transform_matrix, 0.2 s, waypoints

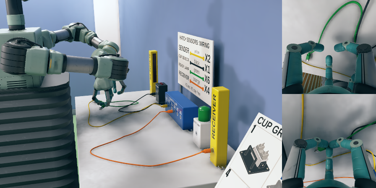R 365 159 43, 2 3 -100, 96 -27 2, 4, tips 0 -10 133, 8 5 132, -9 6 133. L 434 308 56, 5 1 -100, 80 -60 4, 28, tips 0 22 132, 19 -11 133, -19 -11 133. Base. Camera 242 -1378 530, 19 94 -27, 98 -20 -3
right matrix: 0.270 0.963 0.023 0.365 0.962 -0.271 0.025 0.159 0.030 0.015 -0.999 0.043; gripper: 0.004; thumb: 0.000 -0.010 0.133; index: 0.008 0.005 0.132; middle: -0.009 0.006 0.133
left matrix: 0.598 0.799 0.055 0.434 0.800 -0.600 0.013 0.308 0.043 0.036 -0.998 0.056; gripper: 0.028; thumb: 0.000 0.022 0.132; index: 0.019 -0.011 0.133; middle: -0.019 -0.011 0.133
base: 0.000 0.000 0.000

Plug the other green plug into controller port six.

right matrix: 0.182 0.983 0.020 0.378 0.983 -0.182 0.021 0.137 0.024 0.015 -1.000 0.045; gripper: 0.002; thumb: 0.000 -0.009 0.131; middle: -0.008 0.004 0.132
left matrix: 0.225 0.971 0.084 0.394 0.974 -0.227 0.023 0.335 0.041 0.077 -0.996 0.068; gripper: 0.029; index: 0.019 -0.010 0.133; middle: -0.018 -0.011 0.133
